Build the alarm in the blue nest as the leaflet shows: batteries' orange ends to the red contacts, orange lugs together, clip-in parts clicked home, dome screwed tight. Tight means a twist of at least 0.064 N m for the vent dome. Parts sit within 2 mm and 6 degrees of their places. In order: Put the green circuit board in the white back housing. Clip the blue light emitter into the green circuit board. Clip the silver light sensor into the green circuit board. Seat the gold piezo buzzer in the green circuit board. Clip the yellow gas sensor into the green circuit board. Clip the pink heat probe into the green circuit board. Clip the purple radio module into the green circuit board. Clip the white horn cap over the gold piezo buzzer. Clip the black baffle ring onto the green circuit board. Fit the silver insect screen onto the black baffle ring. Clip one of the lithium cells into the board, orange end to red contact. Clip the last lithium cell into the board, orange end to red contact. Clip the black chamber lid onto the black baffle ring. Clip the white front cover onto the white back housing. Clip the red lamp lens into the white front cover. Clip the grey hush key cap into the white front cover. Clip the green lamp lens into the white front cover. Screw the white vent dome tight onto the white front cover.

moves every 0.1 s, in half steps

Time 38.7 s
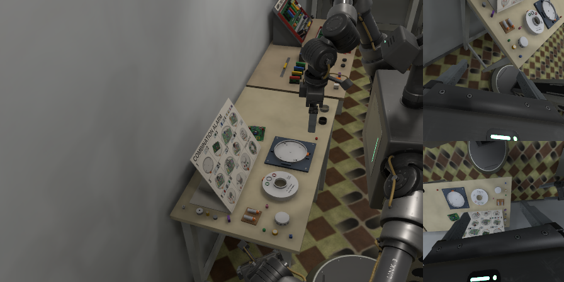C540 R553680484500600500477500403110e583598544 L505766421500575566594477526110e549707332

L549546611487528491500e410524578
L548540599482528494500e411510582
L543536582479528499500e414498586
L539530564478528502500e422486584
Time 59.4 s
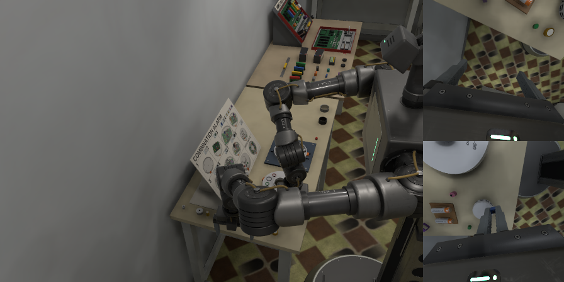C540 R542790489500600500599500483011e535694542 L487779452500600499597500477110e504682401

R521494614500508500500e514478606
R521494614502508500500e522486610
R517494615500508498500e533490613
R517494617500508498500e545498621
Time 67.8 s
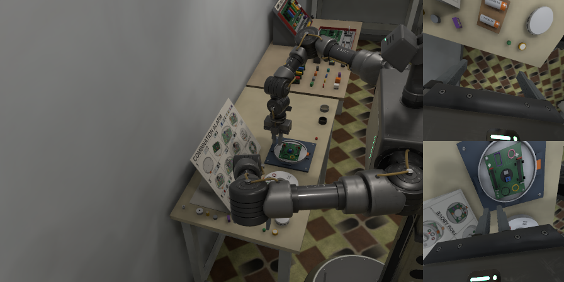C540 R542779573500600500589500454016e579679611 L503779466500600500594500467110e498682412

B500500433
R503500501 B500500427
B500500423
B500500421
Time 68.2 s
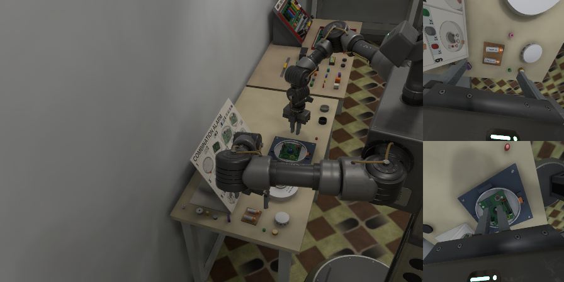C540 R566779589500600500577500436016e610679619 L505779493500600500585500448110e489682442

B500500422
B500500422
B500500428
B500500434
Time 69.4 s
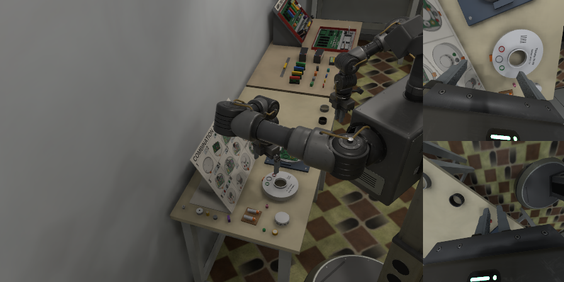C540 R616779604500600500548500412016e668679615 L524779538500600500559500420110e490682496

hold
hold
L497500490500496500460
L491502479501490498460
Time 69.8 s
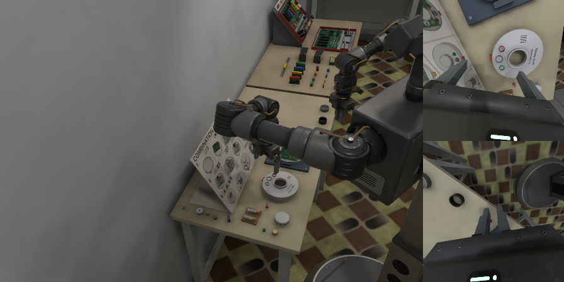C540 R616779604500600500548500412016e668679615 L524779537500600500560500420110e490682496

L480506456502482497460
L473508438504474495460
L464510417506464495460
L458512405508458493460
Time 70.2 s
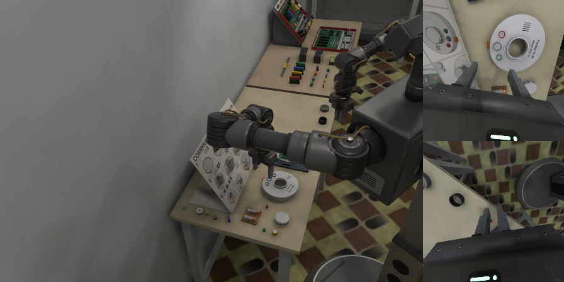C540 R616779604500600500548500412016e668679615 L519780526503600503574500432060e482684482

L456512401508456493470
L456512401508456493500e463508364
L455512398508456496500e474508360
L454512400510456497500e484506352
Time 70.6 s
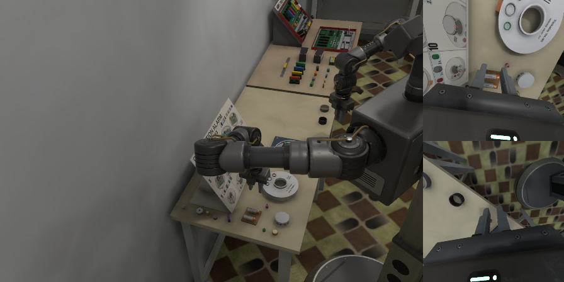C540 R616779604500600500548500412016e668679615 L510783506505599510591500458030e474687454

L452512400510454497500
L448512405510454497500
L437514410511452498500
L427514420513450499500
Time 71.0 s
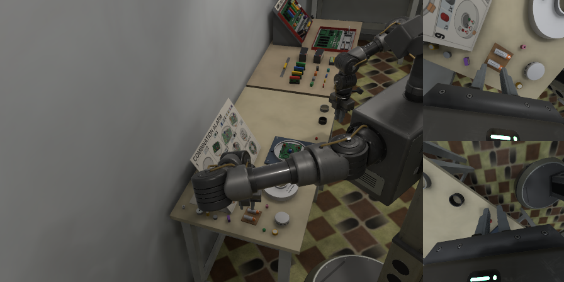C540 R616779604500600500548500412016e668679615 L499785486502598519600500490030e475688423

L412516438513448499500
L399516458513448502500
L393516491513454502500
L389514516512458504500
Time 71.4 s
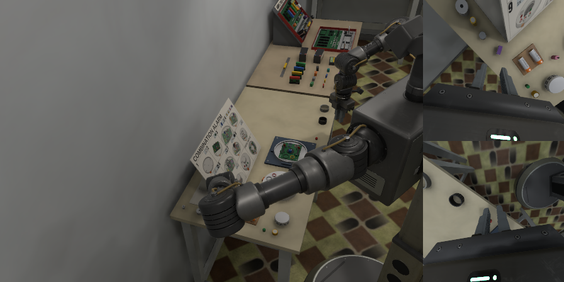C540 R616779604500600501548501412016e668679615 L479789477493596527597500526030e481688406

L393514541511464505500e488504531
L397512553511470505500e482506551
L404510561509474504500
L409510560506476505500
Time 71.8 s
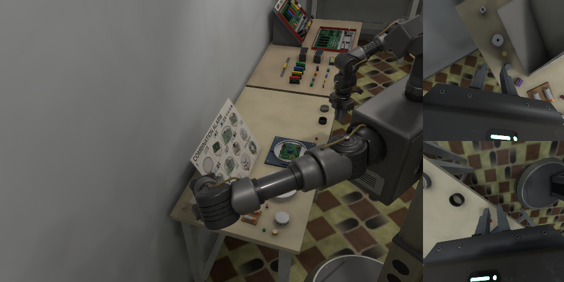C540 R616779604500600500548500412016e668679615 L458791486484594531588499547030e478690414

L422508559506482505500
L436508557505488504500
L448508558503492502500
L455508559
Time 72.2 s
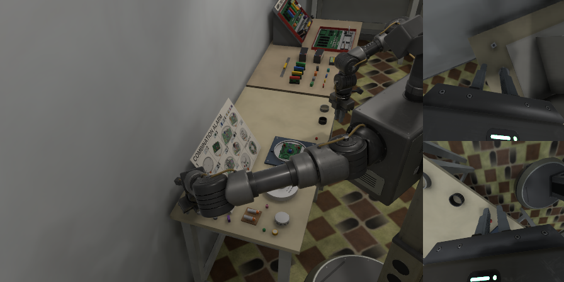C540 R616779604500600501548500412016e668679615 L443793498479592533583499556030e475693427

L461508553499498502500e494508565
L467506548e498506558
L478504533e498504543
L489502519
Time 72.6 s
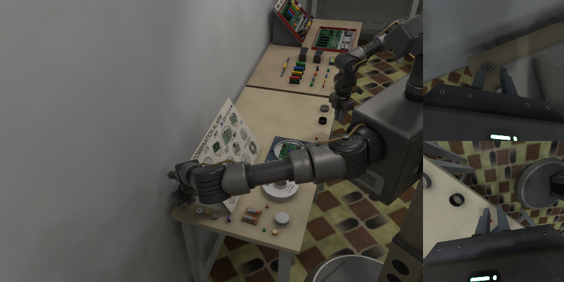C540 R616779604500600500548500412016e668679615 L437795508479592532583500556030e474695439

L494500508
hold
hold
R500500500
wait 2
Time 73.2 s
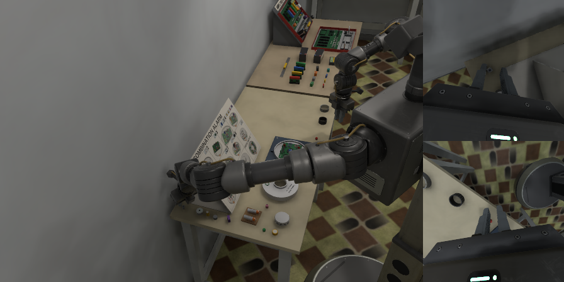C540 R616779604500600500548500412016e668679615 L436795509478592532583500556030e474695441

L500506497502496501500
L498512493502494501500
L497522490500492500500
L498526493500494500500
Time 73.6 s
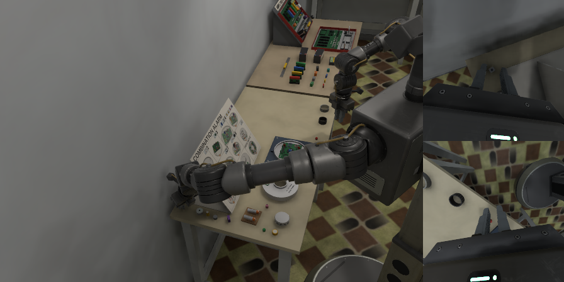C540 R616779604500600500548500412016e668679615 L435798507477592531580500560030e474697440

L500524497500496500500
L498516499
hold
L501502498
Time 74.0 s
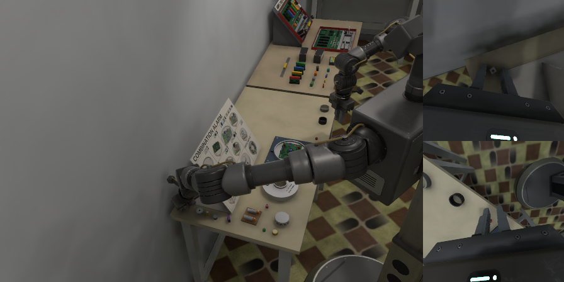C540 R616779604500600500548500412016e668679615 L435801507476592531580500561030e475699442

hold
L500500500500500500476
hold
hold
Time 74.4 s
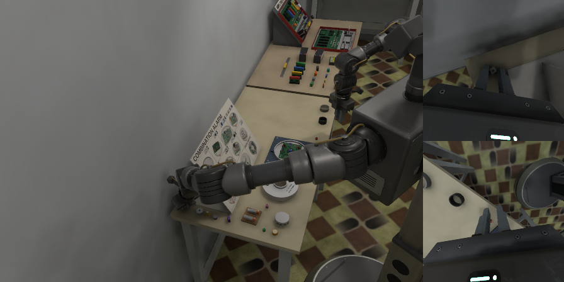C540 R616779604500600500548500412016e668679615 L435801507476592531580500561015e475699442

hold
hold
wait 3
L500490493
L502478487
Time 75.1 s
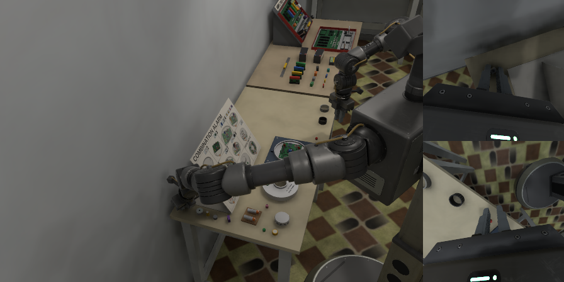C540 R616779604500600500548500412016e668679615 L435800506476592531580500561014e475699441

L508464471
L522458457
L546466440
L571480433500504500500e510476411
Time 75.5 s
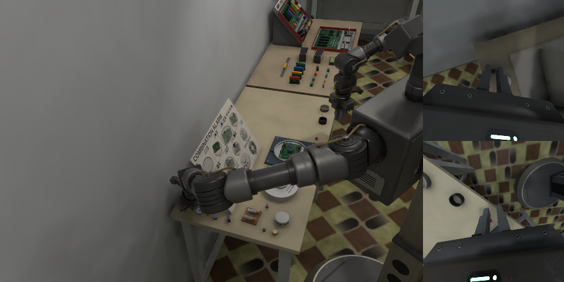C540 R616779604500600500548500412016e668679615 L442793497476592531580500561014e475694429

L591492433500510500500e514480416
L601496440501518498500
L609498449500528497500
L612498458501534498500
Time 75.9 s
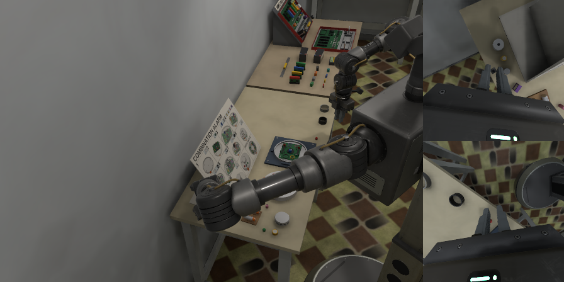C540 R616779604500600500548500412016e668679615 L462792485481592534588500548014e478690412

L618500467500540500500
L618500477500544500500
L618500497498552499500
L616500520501558498500
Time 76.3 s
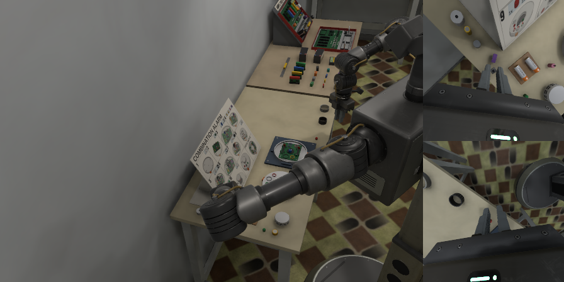C540 R616779604500600500548500412016e668679615 L486792482493592538598500517014e481690405

L604500551501560498500e482512551
L585500577500560500500e472514589
L562500598498556499500e469514611
L548502604498552499500e475514623
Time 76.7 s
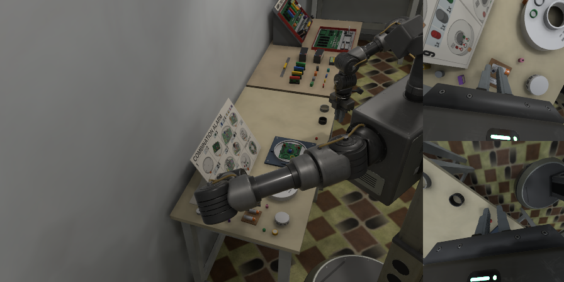C540 R616779604500600501548500412016e668679615 L503792498509592538597500476014e477693420

L537502602500546500500e483510621
L530504588500540500500
L523516567500530500500
L515530543500520500500
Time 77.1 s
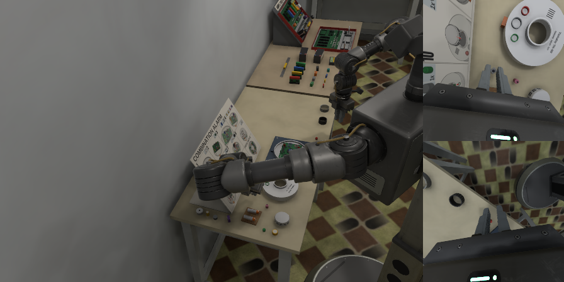C540 R616779604500600500548500412016e668679615 L508794515519592534588500452014e474695442

L509532519502510501500
L502524507
hold
hold
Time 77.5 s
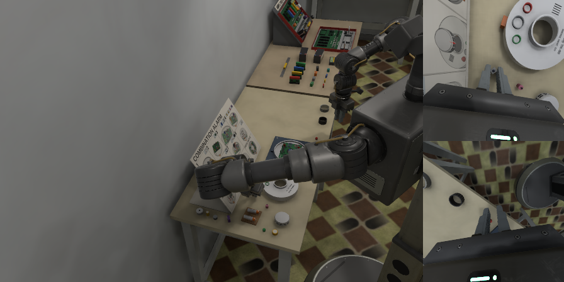C540 R616779604500600500548500412016e668679615 L509798516519592534586500450014e475699446

hold
L500500500
hold
hold
L501506498
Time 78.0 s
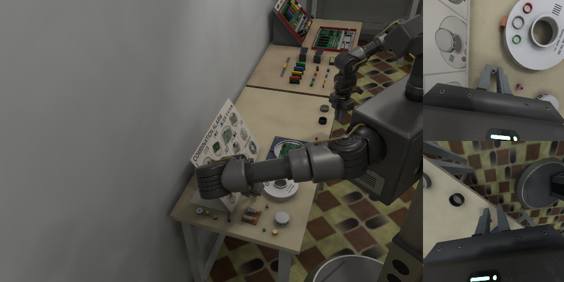C540 R616779604500600500548500412016e668679615 L509798516519592534586500450014e475699445

L501510498498500499500
L501512498
L500510500
hold
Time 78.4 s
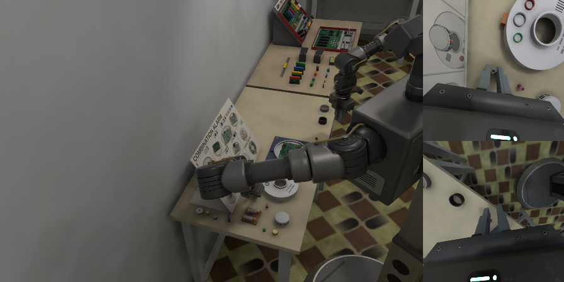C540 R616779604500600500548500412016e668679615 L509801516520592534586500450014e475700446

L500504500500500500516
hold
hold
hold
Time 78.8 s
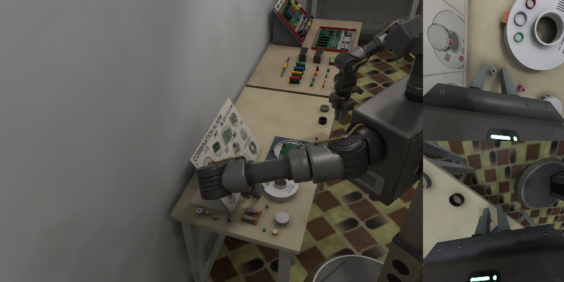C540 R616779604500600500548500412016e668679615 L509801516520592534586500450030e475700446

hold
hold
L498488499
L498478499499498502500
L499474502495486504500
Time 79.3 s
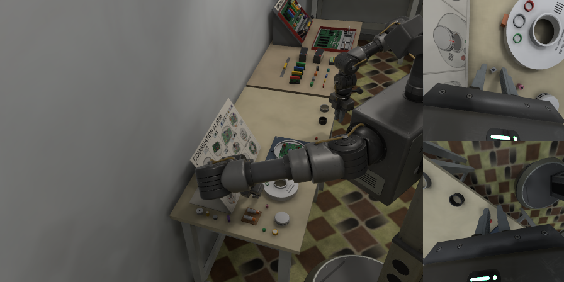C540 R616779604500600500548500412016e668679615 L509798516519592533587500451030e475699446

L499478502488472506500
L499484504482464507500
L498492503480460507500e502482558
L498496503478460506500e506486566
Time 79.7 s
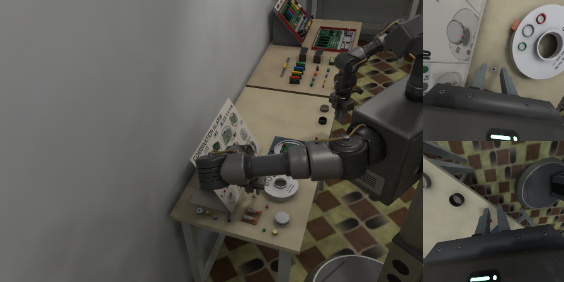C540 R616779604500600500548500412016e668679615 L508796516507597525597500475030e475697452

L499498502476460505500
L500498500478460503500
L500498500479460502500
L502496501478460499500
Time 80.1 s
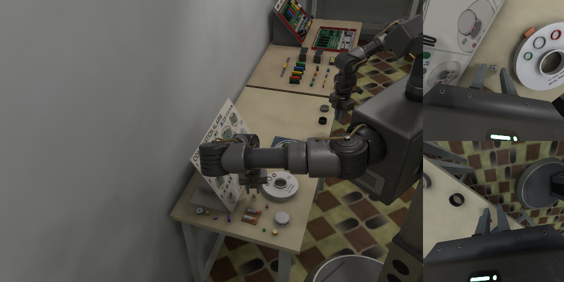C540 R616779604500600500548500412016e668679615 L508795517500599511600500503030e477695465

L502496501478462499500
L503498500483468500500
L503500500488478499500
L501500498494488498500
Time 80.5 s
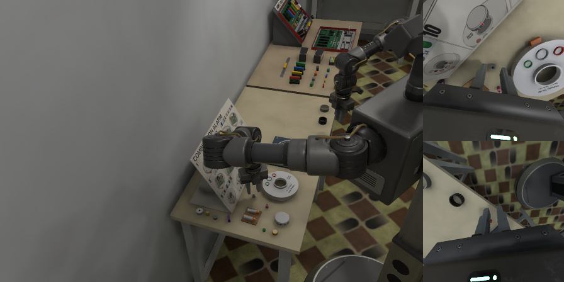C540 R616779604500600500548500412016e668679615 L509795517500600500597500523030e479695473

hold
hold
hold
hold
hold
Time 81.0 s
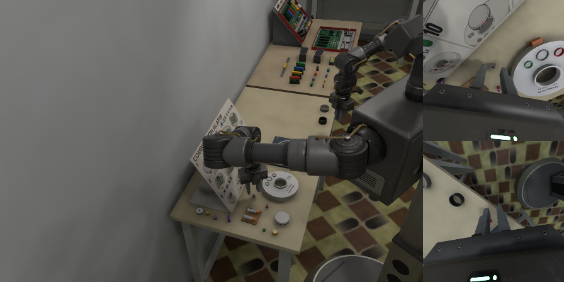C540 R616779604500600500548500412016e668679615 L509795517500600500597500524030e479695473

L500506500
L500514500e502502507
L500524500
L500528500
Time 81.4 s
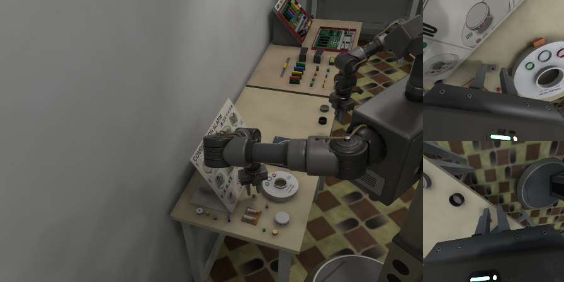C540 R616779604500600500548500412016e668679615 L509798517500600500597500523030e480696474

L500524500
L501514498
L500506500
hold
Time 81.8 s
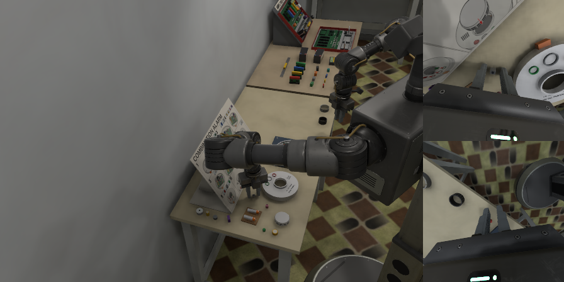C540 R616779604500600500548500412016e668679615 L509801517500600500597500524030e480698474

L500500500
L500500500500500500470
hold
hold
hold
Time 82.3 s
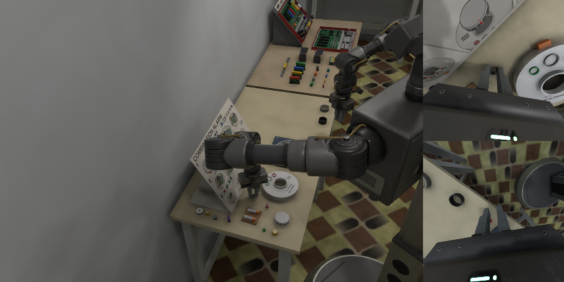C540 R616779604500600500548500412016e668679615 L509801517500600500597500524012e480698474

hold
hold
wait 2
R497502508500496500540 L501488498
R494506518500488500540 L502476501
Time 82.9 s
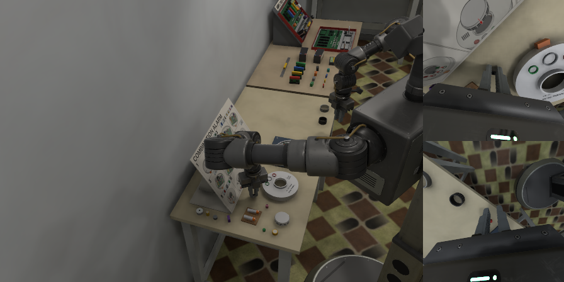C540 R616779605500600500550500413016e668680615 L509800517500600500597500524011e480698474

R488514536500478500540 L505456506500502500500
R483522554500468500540 L514442518500504500500
R475528571500460500500 L534450545500512500500
R473532582500452500500 L554468572500520500500
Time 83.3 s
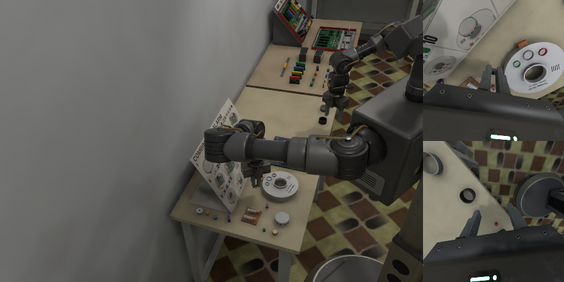C540 R612784617500600500569500428058e664681615 L514790523500600501598500518011e481692477

R473534582500452500500 L566484586497524500500e547490599
R477530572502458501500 L567490588499524502500e554488599
R482526556502468501500 L568492587500524500500
R488526541502476501500 L569494585500524500500
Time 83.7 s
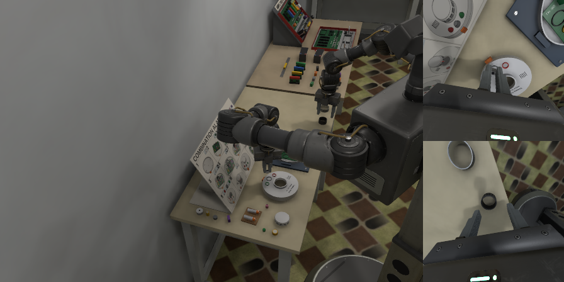C540 R607790630500600500586500449058e656685614 L527788541500600499600500501011e491691497

R493522522502486501500 L569492585500524500500
R496516509502494501500 L568492587503524500500
R499508504 L568492587503524500500e574494571
L568492587502524501500e583492570
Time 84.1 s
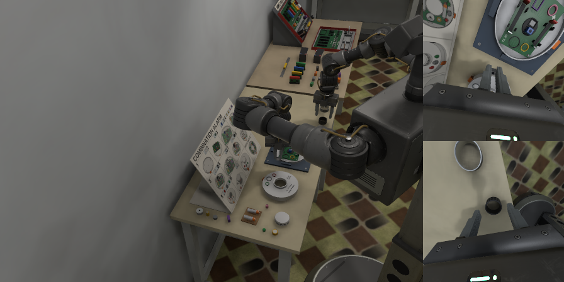C540 R607793633500600500588501453058e653687613 L541787558500600500599500484011e506691513

R500500500 L568492587500524500500e591494569
L567492584500524500500e594496561
L561496576502522501500e591496552
L552504568502520501500e589504545
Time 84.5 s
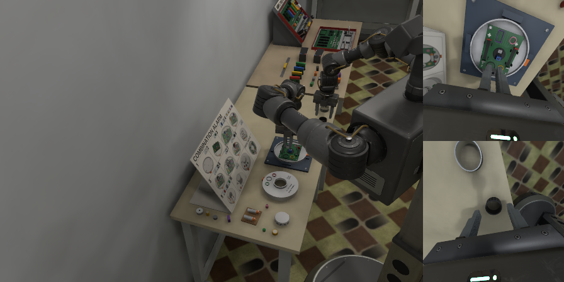C540 R607793633500600501588501453058e653687613 L554786575500600500595500468011e525690526

L538518550503514500500e568514530
L525532530501508498500
L509530514500504500500
L502524504
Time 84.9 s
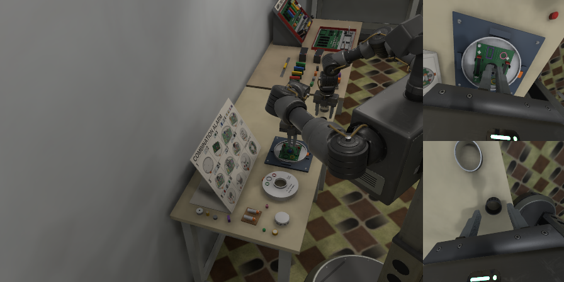C540 R607793633500600501588501453058e653687613 L559791581500600499593500462011e537694531

L500510500502500501500
hold
hold
hold
L498500499
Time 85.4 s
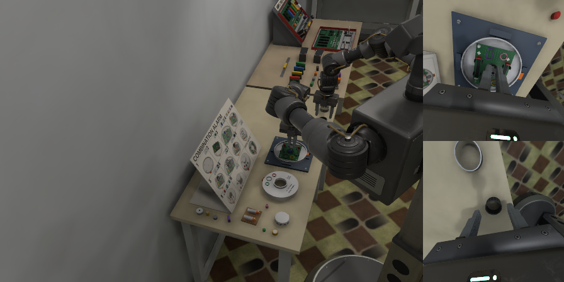C540 R607793633500600501588501453058e653687613 L559792581500600500593500463011e537695531

hold
hold
hold
L497508498
L495516496500498500500
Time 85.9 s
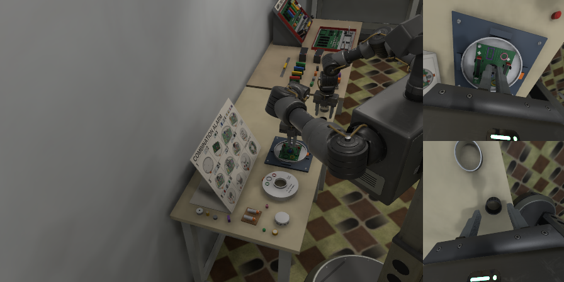C540 R607793633500600501588501453058e653687613 L558792581500600500593500463011e537695531

L495516496
L498510499
L498508499
L500510500
